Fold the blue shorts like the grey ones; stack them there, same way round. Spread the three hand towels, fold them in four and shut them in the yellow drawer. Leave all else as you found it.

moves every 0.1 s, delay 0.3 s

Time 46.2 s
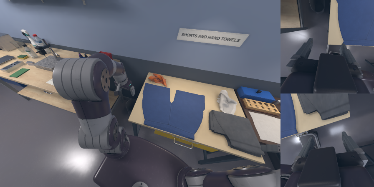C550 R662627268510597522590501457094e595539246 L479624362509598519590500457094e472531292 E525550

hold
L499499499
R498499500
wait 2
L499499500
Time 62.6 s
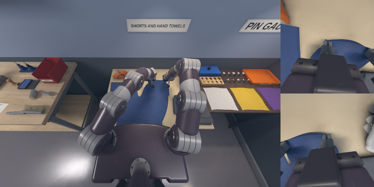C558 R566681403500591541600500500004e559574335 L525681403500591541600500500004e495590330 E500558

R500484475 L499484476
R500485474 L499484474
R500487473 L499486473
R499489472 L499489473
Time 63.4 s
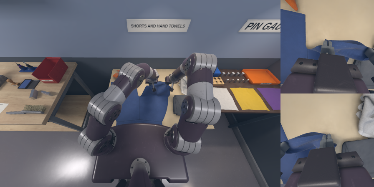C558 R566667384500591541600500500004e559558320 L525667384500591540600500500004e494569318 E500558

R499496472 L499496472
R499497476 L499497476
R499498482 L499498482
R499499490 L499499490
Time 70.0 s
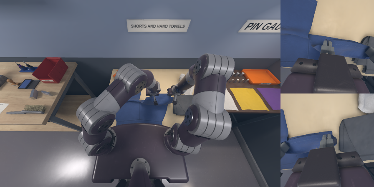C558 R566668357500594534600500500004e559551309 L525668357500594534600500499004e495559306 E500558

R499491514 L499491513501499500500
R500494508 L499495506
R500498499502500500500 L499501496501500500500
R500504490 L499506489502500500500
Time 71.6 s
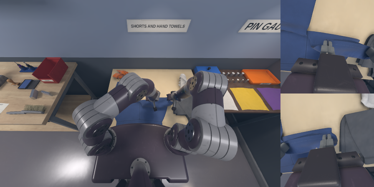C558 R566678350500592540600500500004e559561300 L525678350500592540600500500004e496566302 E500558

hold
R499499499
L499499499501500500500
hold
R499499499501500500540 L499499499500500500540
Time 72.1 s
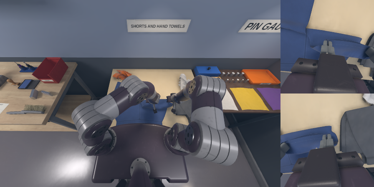C558 R566681348500592540600500500004e558564298 L525680348500592540600500500004e496569301 E500558

R499499499501500500540 L499499500500500500540
R499499499500500500538 L499499500500500500540
L499499499500500500519
hold
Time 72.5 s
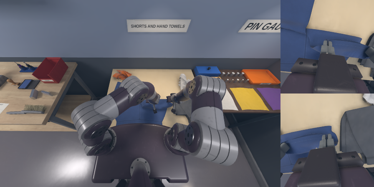C558 R566681348500591540600500500022e558564298 L525680348500591541600500500010e496569301 E500558

hold
hold
hold
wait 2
R500487502497500499500 L498488502498500500500
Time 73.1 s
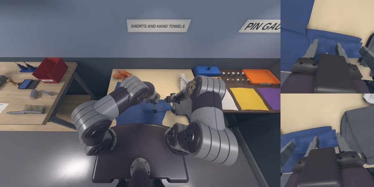C558 R566681348500591540600500500060e558564298 L525680348500591541600500500060e496569301 E500558

R500476505495500499500 L496477505496500500500
R499474507494501500500 L494475508495500500500
R499478507493500501500 L493479507495500500500
R500480507493500500500 L493481507495500500500
R501484507494500500500 L491482508496500500500
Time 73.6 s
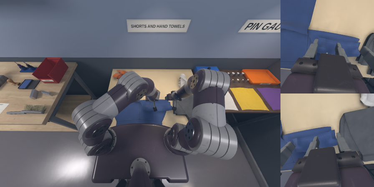C558 R567675350501593536600499500060e558559301 L524675350500593537600500500060e496564302 E500558

R501488509496500500500 L485485509
R501492511 L480488510499500500500
R501494510499500500500 L478491510499500500500
R502495508499500500500 L478493509
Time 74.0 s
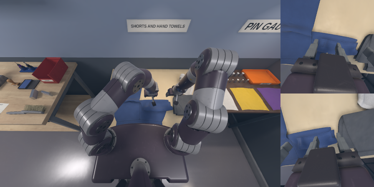C558 R567667353500596528600500500060e560547311 L521667353500595531600500500060e493557305 E500558

R502496507498500500500e501501503 L478494507
R503495508e500503498 L477495507499500501500
R505493509498500499500 L467495510
R509489514498501499500 L457491514499500500500
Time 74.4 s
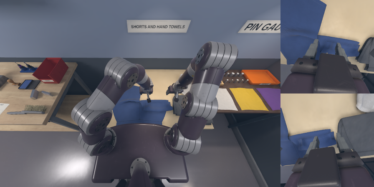C558 R568667357500597526600500500060e561547316 L512666357501595530600499500060e487555307 E500558

R510494515497501499500 L449493516
R509496515497500499500 L447495516499499501500
R508497514498500499500 L447496516499499501500
R508498514499500500500 L448497515499500501500
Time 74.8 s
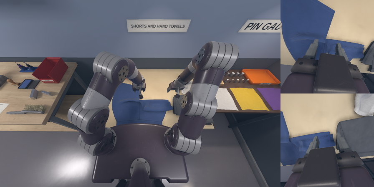C558 R571663363500597524600500500060e562546316 L498661362501596528600499499060e480550310 E500558

R506499513 L451498514
R506499513 L454499513
R506499513501500500500 L454500513
R506498513 L454501514
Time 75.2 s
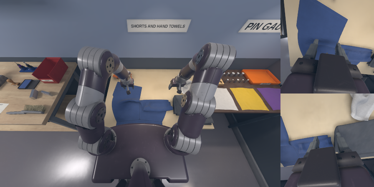C558 R574663369500598521600500500060e564548318 L477660369501596526600499499060e468548314 E500558

R506498513502500499500 L455501513
R506499513 L455502513
R506499512502500500500 L454503512
R506499512502500500500 L454505512
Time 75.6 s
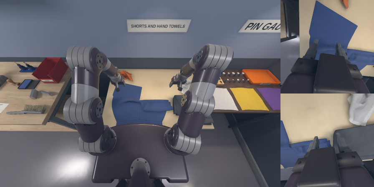C558 R577662375500598522600500500060e565551321 L458661375501597526600499499060e457549317 E500558

R507499512 L454506512500499501500
R506499511502500500500 L455507511
R505499509 L462506509
R504499506 L471505507
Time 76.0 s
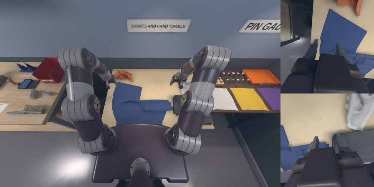C558 R580662380501597524600499500060e566553323 L439662380501597526600499499060e447552321 E500558

R503499503 L483502503
hold
L500499499
hold
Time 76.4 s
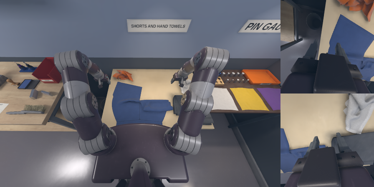C558 R582662384500597526600500500060e568555324 L425665384501597526600499500060e439558323 E500558

hold
hold
L501500499
hold
hold
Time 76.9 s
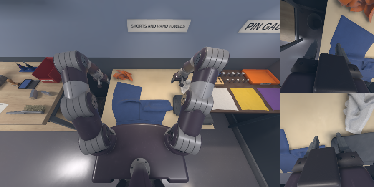C558 R582662384500597526600500500060e568555324 L425665385500597526600500500060e438558324 E500558

L501499500
hold
L500499499
B503500500
B513500500
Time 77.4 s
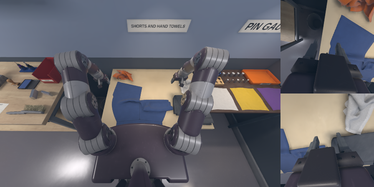C558 R582662384500597526600500500060e568555324 L425665385500597526600500500060e438558324 E500558

B523500500
R500501503500500500500 B526500501
B518500501
hold
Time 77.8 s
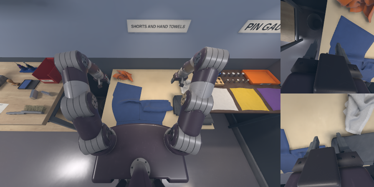C558 R582662385500597526600500500060e568555326 L425665385500596527600500500060e438558326 E500558

hold
hold
hold
hold
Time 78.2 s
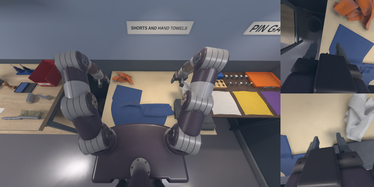C558 R582663383500597525600500500060e568555321 L425666383500597525600500500060e438558320 E500558

hold
hold
hold
hold
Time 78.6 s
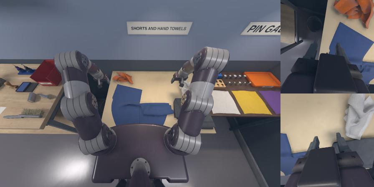C558 R582662385500597526600500500060e568556325 L425665385500596526600500500060e438558325 E500558

hold
R494500499499497500500 L502500500500504501500
R487500499499495499497 L505500501499508501497
R480500497499492498500 L508500501498512502500
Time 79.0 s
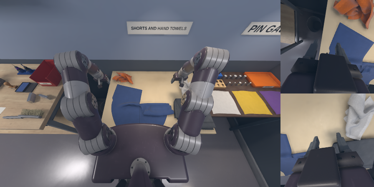C558 R582662384500597526600500500060e568555324 L425665385500596526600500500060e438558324 E500558

R475500496498490498500 L509500502498515502500
R473501496498489499500 L509500502498516503500
R474502497498489499497 L510501502498516503497
R474503497498488499500 L510503502498516503500
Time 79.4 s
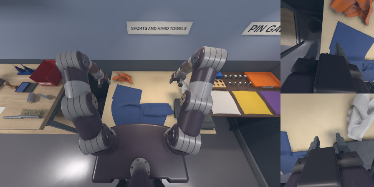C558 R578663384500597525600498507057e565555324 L427666385501597525599501490057e439559324 E500558

R473503497497488498500 L510503502498517502500
R473504498497489498500 L509503503498516502500
R473505498498489499497 L509504503498516503497
R474506498498489499500 L509505503498516503500
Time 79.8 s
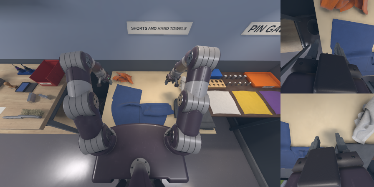C558 R566664383498598521597497523054e560555326 L431666386503598521594505467054e440560326 E500558

R474506498498489498500 L509504503498517502500
R473506498498489498500 L509505503498517502500
R473507498498489499496 L509505503499516503496
R473508499498488499500 L509506503499516503500
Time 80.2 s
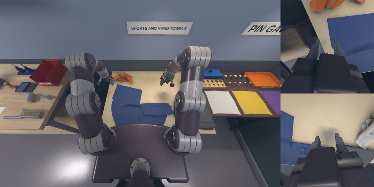C558 R555666383498598518592495539051e554556327 L435668388504598517583507445051e442563329 E500558

R474508499498489499500 L509506504498516503500
R474508499497489499500 L508507504498517503500
R474509500498489498497 L508508504498517503497
R474509500498489498500 L508508503498516502500
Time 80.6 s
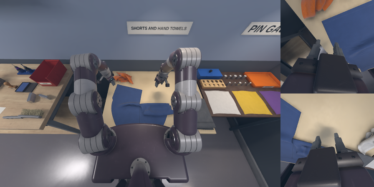C558 R544670382498599514584494554047e547559329 L438671390504599514567508427047e444566331 E500558

R474510500498488499500 L508508504498516503500
R474510500498488499500 L508508504498516503500
R475510500498489499496 L508508504498516503496
R474511501498489499500 L507509504498516502500
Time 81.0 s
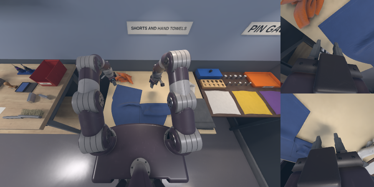C558 R533674383499600510574494567044e540563332 L442675392503600510547507412044e446571334 E500558

R474511501498489499500 L507510504499516502500
R475513501498488499500 L507512505499516502500
R474516502498487499500 L508515505499517501500
R474520502498487500500 L508520505498517501500
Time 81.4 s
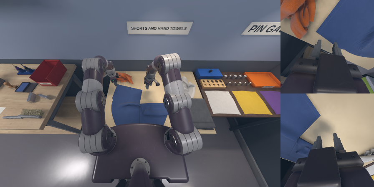C558 R522678383499600506562495578040e533569334 L445679394501600506525505403040e449576337 E500558

R474523502499487500500 L507523505498516501500
R474526502499487500500 L507526506499516500500
R475526502499487500500 L507526506499516500500
R479523502499490501500 L506523505499514500500
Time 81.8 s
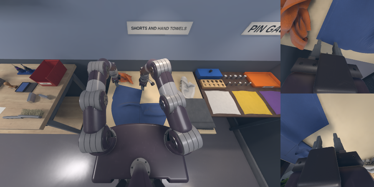C558 R511685385500600503547498588040e526578336 L448685396500600503500503400040e451584340 E500558

R484517502499492501500 L504517503499510501500
R492509500 L503509501500505501500
hold
hold
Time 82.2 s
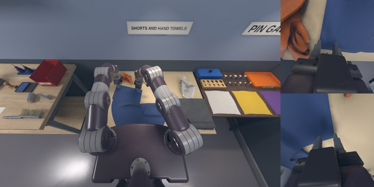C558 R501696386500600500530500595040e520592338 L450696399500600500478500402040e452596343 E500558

hold
hold
hold
R501499500
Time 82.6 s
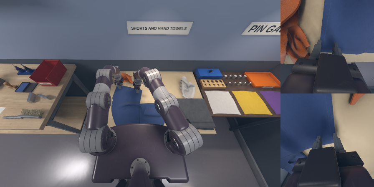C558 R498699386500600500527500596040e518595338 L451699399500600500474500404040e453599344 E500558

R502499500
hold
hold
hold
R501500498 L500500499
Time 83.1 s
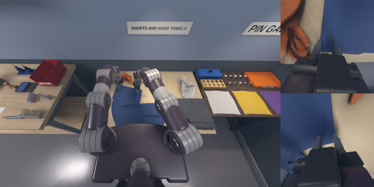C558 R499699386500600500527500596040e519595338 L451699399500600500474500404040e453599344 E500558

R501502498 L500502499
R501504499 L501504499
R500505499 L501505499
R500505499 L501505499
R501505499 L500505499
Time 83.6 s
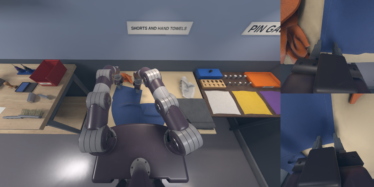C558 R499699386500600500527500596040e519595338 L451700399500600500474500404040e453600344 E500558

R501505499 L500504499
R501505499500500500497 L501504498500500500497
R501498499 L501499499500500500496
hold
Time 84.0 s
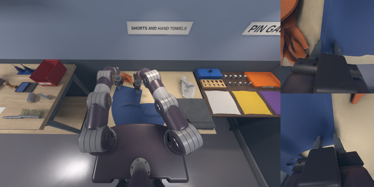C558 R499702386500600500527500596040e519598338 L451702399500600500474500404040e453602344 E500558

L500499499
hold
hold
hold
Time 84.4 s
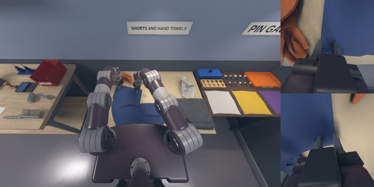C558 R499702387500600500527500596037e519598338 L451702400500600500474500404036e453603344 E500558

L501500499500500500503
R500501499 L501501499
R500502499
R501502499 L500501498
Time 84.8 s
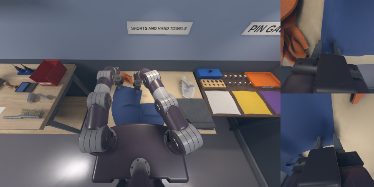C558 R499702386500600500527500596037e519598338 L451702399500600500474500404038e453602344 E500558

R501503499
L500502498
R501502499500500500493 L501502499500500500490
L501502499500500500490
hold
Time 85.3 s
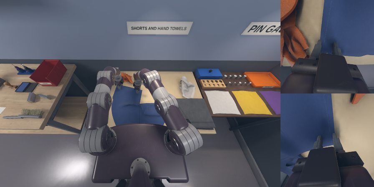C558 R499702387500600500527500596037e519599339 L451702400500600500474500404039e453603344 E500558

L500503498500500500503
R501502498500500500493 L500503498500500500495
L500502498
R501503498
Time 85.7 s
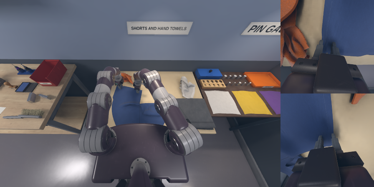C558 R499702387500600500527500596030e519599339 L451702400500600500474500404029e453603345 E500558

hold
R501502498499500500494 L500502498500500500492
hold
hold
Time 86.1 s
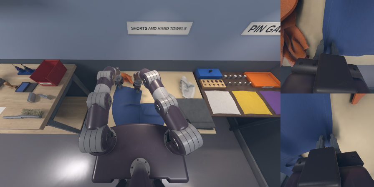C558 R499702387500600501527500596023e518599339 L451702400500600500474500404024e452603345 E500558

R501503498
R501503498500500500493 L501502499499500500494
hold
R501502498
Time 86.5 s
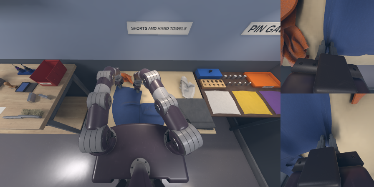C558 R499702387500600500527500596018e519599339 L451702400500600500474500404017e452602344 E500558

hold
R501503498499500500496 L500503498500500500496
hold
R501502498 L500502499
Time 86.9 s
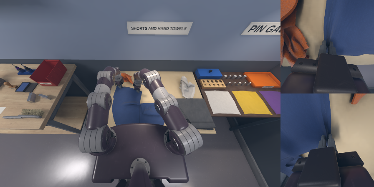C558 R499702387500600500527500596011e519599339 L451702400500600500474500403011e453603345 E500558

hold
hold
R501503498
hold
